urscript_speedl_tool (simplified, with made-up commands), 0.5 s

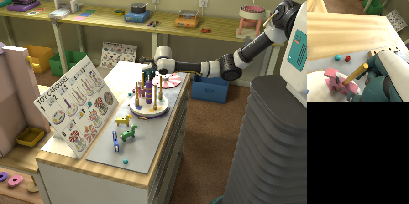R -36 752 1211, -11 98 -16, -47 9 88, 16, tips 15 25 124, 15 69 125, 7 43 71, -10 41 63, -22 40 58. Base. Camera 1652, 0 58 81, 100 0 0

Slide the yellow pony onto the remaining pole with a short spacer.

speedl(in_tool([0.002, -0.002, -0.019, 0.00, 0.00, 0.00]), a=5)
rq_move(210)
set_thumb([0.000, 0.000, 0.000])
set_index([0.000, 0.004, 0.000])
set_middle([0.000, 0.000, 0.003])
set_ring([0.000, -0.002, 0.006])
set_little([0.002, -0.003, 0.004])
set_base([0.000, 0.000, 0.000])
